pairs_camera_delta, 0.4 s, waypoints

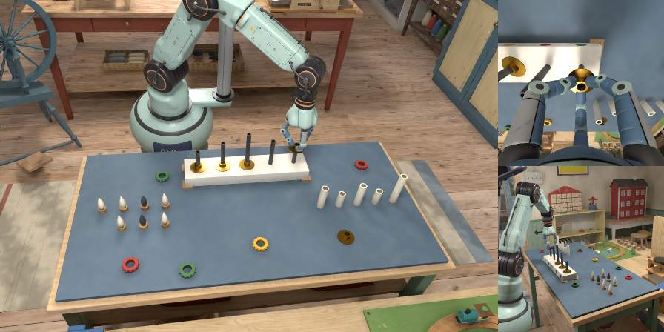R 151 -69 1221, -6 73 68, 93 29 -23, 16, tips 0 -16 145, 14 8 145, -14 8 145. Base. Camera 913, 6 -72 -69

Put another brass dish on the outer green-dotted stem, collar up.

position x=-2 y=+19 z=+19 rotation rx=+0.5 ry=+0.0 rz=+0.0 grip=-15 thumb thumb_x=+0 thumb_y=+8 thumb_z=-3 index index_x=-10 index_y=-6 index_z=-5 middle middle_x=+10 middle_y=-6 middle_z=-5 | base forward=+0 left=+0 turn_left=+0.0
